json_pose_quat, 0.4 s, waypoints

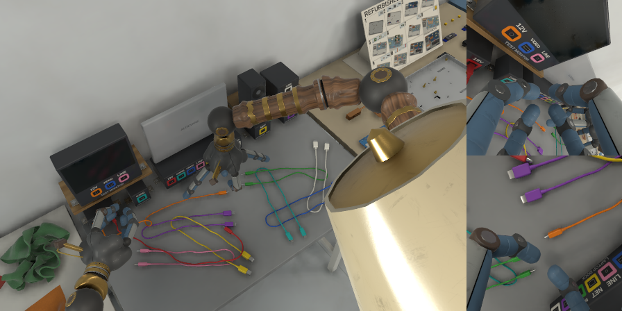R 737 -124 86, 0 1 -100, 99 -10 -1, 21, tips 0 -21 163, 146 0 157, 0 20 163, -146 0 157. L 748 226 200, 78 -57 -25, 38 12 92, 25, tips 0 22 179, 22 0 179, 0 -22 179, -22 0 179. Base. Camera 86 223 1184, 52 -30 -80, -55 -83 -5
{"right": {"position": [0.737, -0.124, 0.086], "rotation": [0.005, -0.742, -0.670, -0.002], "gripper": 0.021, "thumb": [0.000, -0.021, 0.163], "index": [0.146, 0.000, 0.157], "middle": [0.000, 0.020, 0.163], "ring": [-0.146, 0.000, 0.157]}, "left": {"position": [0.748, 0.226, 0.200], "rotation": [0.584, 0.638, 0.466, 0.186], "gripper": 0.025, "thumb": [0.000, 0.022, 0.179], "index": [0.022, 0.000, 0.179], "middle": [0.000, -0.022, 0.179], "ring": [-0.022, 0.000, 0.179]}, "base": [0.000, 0.000, 0.000]}

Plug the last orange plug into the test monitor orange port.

{"right": {"position": [0.745, -0.126, 0.070], "rotation": [-0.001, -0.759, -0.651, -0.001], "index": [0.146, 0.000, 0.158]}, "left": {"position": [0.748, 0.226, 0.199]}}
